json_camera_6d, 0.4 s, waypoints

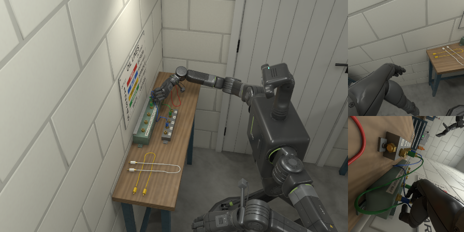R -128 -108 1870, -94 31 16, 8 64 -76, 9, tips 18 29 106, 18 64 108, 6 43 74, -10 40 66, -21 39 59. L 131 368 1125, -3 45 89, 100 -5 6, 96, tips 15 12 123, 21 -106 124, 4 -106 125, -13 -107 122, -28 -104 102. Base. Camera 1296, 0 -73 -69
{"right": {"position": [-0.128, -0.108, 1.870], "rotation": [0.339, 0.699, 0.629, 0.081, 0.645, -0.760], "gripper": 0.009, "thumb": [0.018, 0.029, 0.106], "index": [0.018, 0.064, 0.108], "middle": [0.006, 0.043, 0.074], "ring": [-0.010, 0.040, 0.066], "little": [-0.021, 0.039, 0.059]}, "left": {"position": [0.131, 0.368, 1.125], "rotation": [-0.071, -0.893, 0.445, 0.997, -0.052, 0.057], "gripper": 0.096, "thumb": [0.015, 0.012, 0.123], "index": [0.021, -0.106, 0.124], "middle": [0.004, -0.106, 0.125], "ring": [-0.013, -0.107, 0.122], "little": [-0.028, -0.104, 0.102]}, "base": [0.000, 0.000, 0.000]}

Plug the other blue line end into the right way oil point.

{"right": {"position": [-0.128, -0.108, 1.870], "rotation": [0.340, 0.699, 0.629, 0.081, 0.644, -0.760], "gripper": 0.004, "thumb": [0.018, 0.030, 0.106], "index": [0.018, 0.055, 0.107], "middle": [0.006, 0.044, 0.074], "ring": [-0.010, 0.040, 0.065], "little": [-0.021, 0.040, 0.058]}, "left": {"position": [0.131, 0.368, 1.125], "rotation": [-0.071, -0.893, 0.444, 0.997, -0.051, 0.057], "gripper": 0.096, "thumb": [0.015, 0.012, 0.123], "index": [0.021, -0.106, 0.124], "middle": [0.004, -0.106, 0.125], "ring": [-0.013, -0.107, 0.122], "little": [-0.028, -0.104, 0.102]}, "base": [0.000, 0.000, 0.000]}
